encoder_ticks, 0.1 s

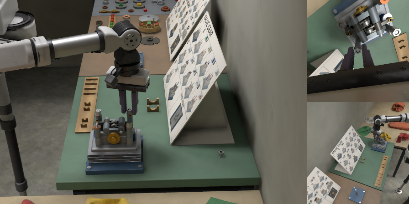R joints 94 110 -80 116 -68 89 129, 592 -223 140, 0 0 -100, -96 27 0, 20. Torso joints 583. Base. Camera 647 -1443 890, 1 86 -51, 100 -2 -1
3123,3303,1136,3372,1279,3064,3515,20,583,0,0,2048

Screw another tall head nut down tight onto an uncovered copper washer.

3113,3255,1163,3373,1249,3109,3226,20,583,0,0,2048
